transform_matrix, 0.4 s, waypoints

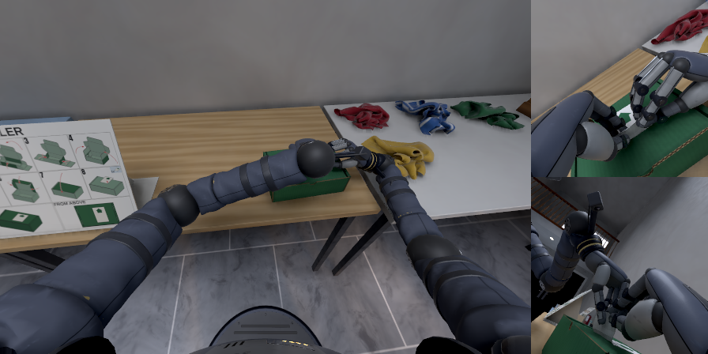R 547 -177 896, -12 95 -28, 3 28 96, 0, tips 16 39 124, 21 49 125, 5 49 125, -13 51 122, -28 53 110. L 545 -131 886, 23 -13 -96, -97 -4 -23, 0, tips 16 -42 124, 21 -53 125, 4 -52 125, -12 -47 121, -28 -49 109. Base. Head 0 49. Camera 128 0 1303, 66 0 -75, 0 -100 0
right matrix: -0.993 0.026 -0.117 0.547 -0.105 0.283 0.953 -0.177 0.058 0.959 -0.278 0.896; gripper: 0.000; thumb: 0.016 0.039 0.124; index: 0.021 0.049 0.125; middle: 0.005 0.049 0.125; ring: -0.013 0.051 0.122; little: -0.028 0.053 0.110
left matrix: 0.012 -0.973 0.229 0.545 -0.990 -0.043 -0.131 -0.131 0.137 -0.225 -0.965 0.886; gripper: 0.000; thumb: 0.016 -0.042 0.124; index: 0.021 -0.053 0.125; middle: 0.004 -0.052 0.125; ring: -0.012 -0.047 0.121; little: -0.028 -0.049 0.109
base: 0.000 0.000 0.000
head: 0.001 0.849

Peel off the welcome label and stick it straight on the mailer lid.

right matrix: -0.993 0.026 -0.118 0.550 -0.105 0.290 0.951 -0.198 0.058 0.957 -0.285 0.898; thumb: 0.016 0.051 0.120; index: 0.020 0.044 0.122; middle: 0.005 0.047 0.123; ring: -0.013 0.050 0.122
left matrix: 0.016 -0.974 0.228 0.545 -0.991 -0.046 -0.127 -0.130 0.134 -0.224 -0.965 0.885; thumb: 0.015 -0.055 0.118; index: 0.020 -0.046 0.122; middle: 0.004 -0.047 0.123; ring: -0.012 -0.046 0.121
